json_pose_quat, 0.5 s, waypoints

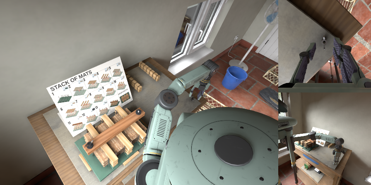R 80 -657 68, 0 0 -100, -99 -11 0, 44. Base. Camera 294 170 891, 13 -64 -76, -94 -31 11
{"arm": {"position": [0.080, -0.657, 0.068], "rotation": [0.002, -0.746, 0.666, 0.001], "gripper": 0.044}, "base": [0.000, 0.000, 0.000]}

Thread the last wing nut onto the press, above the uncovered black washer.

{"arm": {"position": [0.082, -0.657, 0.042], "rotation": [-0.001, -0.754, 0.657, -0.001]}}
